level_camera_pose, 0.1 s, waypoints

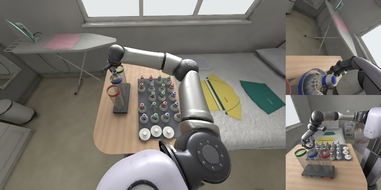R -178 422 433, 1 100 0, -60 0 80, 22, tips 13 21 105, 20 54 105, 5 55 105, -9 34 53. Base. Head -21 57. Camera 730, 0 84 54, 100 0 0
R456606358501600500440500580022t500500500i500500500m500500500r500500500 B500500500 E500500

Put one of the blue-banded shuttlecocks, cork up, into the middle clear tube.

R455615358502600501440500580018t500502500i500499500m500499500 E502499
